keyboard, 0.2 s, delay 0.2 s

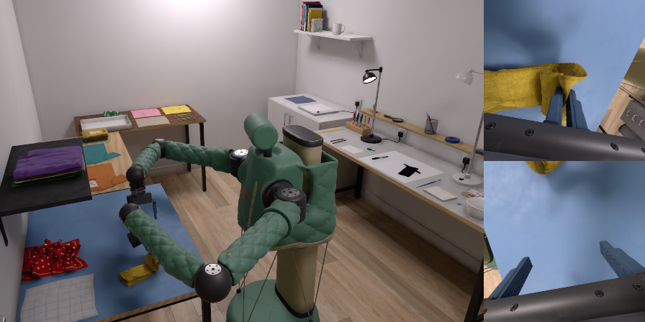R -465 960 1539, 11 95 -29, -94 1 -33, 110. L -379 989 1336, 29 95 15, 85 -32 42, 8. Base. Camera 1065, 0 40 92, 100 0 0

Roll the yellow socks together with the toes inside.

L> a8 s6 i2 q2 l4 x1
